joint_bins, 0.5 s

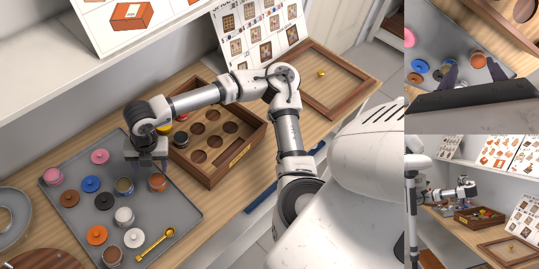R joints 50 100 -82 119 -77 92 -66, 652 77 89, 0 1 -100, -71 -71 0, 66. Torso joints 562. Base. Camera 205 351 967, 39 -42 -82, -73 -68 1

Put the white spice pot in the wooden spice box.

74 131 117 123 125 118 175 153 128 128 128 128
